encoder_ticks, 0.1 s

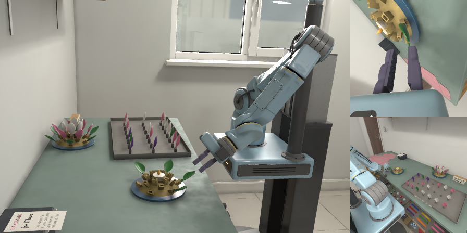R joints -106 48 -47 135 52 -23 -46, 337 352 69, 77 10 -63, -64 20 -75, 19. Torso joints 472. Base. Camera 580 1326 508, -15 -95 -27, -99 14 4
847,2595,1517,3585,2634,1790,1528,19,472,0,0,2048

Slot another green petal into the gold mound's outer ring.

888,2544,1528,3602,2623,1784,1558,19,472,0,0,2048
